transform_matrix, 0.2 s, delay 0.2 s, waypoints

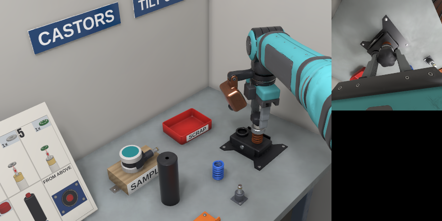R 543 -550 112, 0 0 -100, -79 62 0, 45. Camera 183 246 722, 55 -62 -56, -78 -63 -7
matrix: -0.619 -0.786 0.005 0.543 -0.786 0.619 0.002 -0.550 -0.005 -0.002 -1.000 0.112; gripper: 0.045

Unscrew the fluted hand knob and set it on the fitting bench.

matrix: 0.349 -0.937 0.000 0.543 -0.937 -0.349 0.007 -0.550 -0.006 -0.002 -1.000 0.112; gripper: 0.033
